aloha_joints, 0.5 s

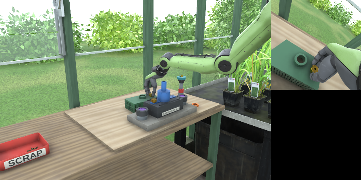R joints 31 17 59 -57 29, 641 -359 84, 2 3 -100, 84 -54 0, 25, tips 15 27 125, 24 67 126, 6 67 125, -10 40 66. Torso joints 840. Base. Camera 224 755 486, 40 -87 -31, -91 -41 -2
[0.541, 0.303, 1.036, -1.002, 0.498, 0.26, 0.015, 0.027, 0.125, 0.024, 0.067, 0.126, 0.006, 0.067, 0.125, -0.010, 0.040, 0.066, 0.840, 0.000, 0.000, 0.000]

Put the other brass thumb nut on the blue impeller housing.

[0.541, 0.302, 1.027, -0.993, 0.499, 0.04, 0.016, 0.038, 0.122, 0.023, 0.060, 0.124, 0.006, 0.061, 0.124, -0.010, 0.040, 0.066, 0.840, 0.000, 0.000, 0.000]
